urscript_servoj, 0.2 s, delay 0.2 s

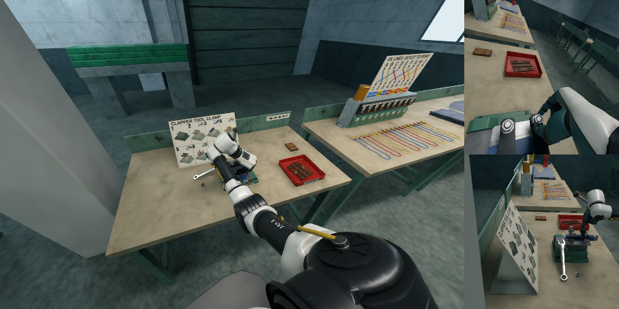R joints 40 9 60 -32 -112 128, 508 -431 994, 21 -19 -96, -74 -68 -3, 6, tips 15 32 124, 16 61 125, 6 45 62, -10 43 56, -22 41 51. Torso joints 456. Base. Camera 63 -50 1568, 65 -41 -65, -53 -85 0
servoj([0.6941, 0.1581, 1.0555, -0.5550, -1.9467, 2.2261])
rq_move(240)
set_thumb([0.015, 0.032, 0.124])
set_index([0.016, 0.061, 0.125])
set_middle([0.006, 0.045, 0.062])
set_ring([-0.010, 0.043, 0.056])
set_little([-0.022, 0.041, 0.051])
set_torso([0.456])
set_base([0.000, 0.000, 0.0000])

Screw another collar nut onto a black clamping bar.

servoj([0.5616, 0.1800, 1.2785, -0.5561, -1.8160, 1.8220])
rq_move(232)
set_thumb([0.015, 0.029, 0.124])
set_index([0.016, 0.064, 0.125])
set_ring([-0.011, 0.043, 0.056])
set_little([-0.021, 0.041, 0.051])
set_base([0.000, 0.000, 0.0001])
